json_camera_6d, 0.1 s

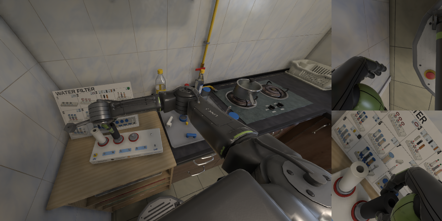R -276 88 556, 2 70 72, -54 -59 59, 28, tips 15 26 124, 23 67 125, 6 70 125, -10 42 56, -22 42 51. L -236 806 546, 54 84 1, 69 -43 -58, 96, tips 15 12 123, 21 -106 124, 4 -106 125, -13 -107 122, -28 -104 102. Base. Head -25 45. Camera 1443, 0 -71 -71
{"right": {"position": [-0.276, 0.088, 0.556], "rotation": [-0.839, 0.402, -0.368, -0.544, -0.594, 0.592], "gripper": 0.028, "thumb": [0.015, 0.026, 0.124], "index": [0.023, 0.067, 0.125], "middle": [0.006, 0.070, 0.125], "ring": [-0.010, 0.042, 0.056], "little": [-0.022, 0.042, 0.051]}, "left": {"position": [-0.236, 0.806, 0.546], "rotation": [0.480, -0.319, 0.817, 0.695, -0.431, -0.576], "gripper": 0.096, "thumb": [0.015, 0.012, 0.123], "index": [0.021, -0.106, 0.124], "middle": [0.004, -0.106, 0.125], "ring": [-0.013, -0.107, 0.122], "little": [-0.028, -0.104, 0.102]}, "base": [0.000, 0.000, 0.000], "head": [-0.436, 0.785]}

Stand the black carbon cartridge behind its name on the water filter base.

{"right": {"position": [-0.277, 0.088, 0.558], "rotation": [-0.839, 0.413, -0.356, -0.544, -0.600, 0.586], "gripper": 0.013, "thumb": [0.015, 0.043, 0.119], "index": [0.022, 0.060, 0.123], "middle": [0.006, 0.060, 0.122], "ring": [-0.010, 0.042, 0.056], "little": [-0.021, 0.041, 0.051]}, "left": {"position": [-0.236, 0.806, 0.546], "rotation": [0.479, -0.318, 0.818, 0.696, -0.430, -0.575], "gripper": 0.096, "thumb": [0.015, 0.012, 0.123], "index": [0.021, -0.106, 0.124], "middle": [0.004, -0.106, 0.125], "ring": [-0.013, -0.107, 0.122], "little": [-0.028, -0.104, 0.102]}, "base": [0.000, 0.000, 0.000], "head": [-0.434, 0.785]}
